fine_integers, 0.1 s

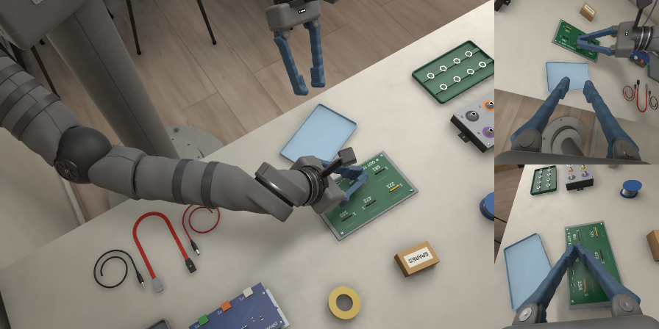R 713 79 38, 28 71 -65, 93 -36 1, 0. L 541 155 127, 55 -38 -75, -25 -93 28, 30. Camera 811 -296 811, -34 31 -89, 78 61 -9
71307,7881,3800,-20537,-14048,-9580,0,54060,15481,12654,26368,-2148,8742,3049

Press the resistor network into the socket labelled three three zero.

70646,7574,6000,-20537,-14048,-9580,4000,54060,15485,12659,26372,-2146,8742,3049
